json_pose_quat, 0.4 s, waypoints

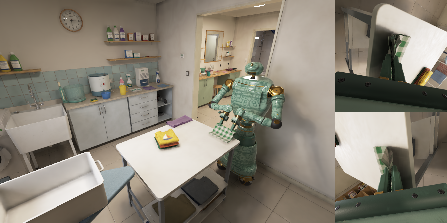R 463 -65 872, 62 0 -78, -78 -1 -62, 4. L 463 68 873, 62 -1 -78, 78 2 62, 4. Base. Camera 1729 707 1637, -56 -73 -40, -79 62 -2
{"right": {"position": [0.463, -0.065, 0.872], "rotation": [0.231, -0.671, 0.663, -0.236], "gripper": 0.004}, "left": {"position": [0.463, 0.068, 0.873], "rotation": [0.239, 0.662, 0.673, 0.230], "gripper": 0.004}, "base": [0.000, 0.000, 0.000]}

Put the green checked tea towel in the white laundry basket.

{"right": {"position": [0.475, -0.065, 1.020], "rotation": [0.143, -0.695, 0.688, -0.148], "gripper": 0.002}, "left": {"position": [0.475, 0.067, 1.020], "rotation": [0.148, 0.687, 0.698, 0.137], "gripper": 0.002}}
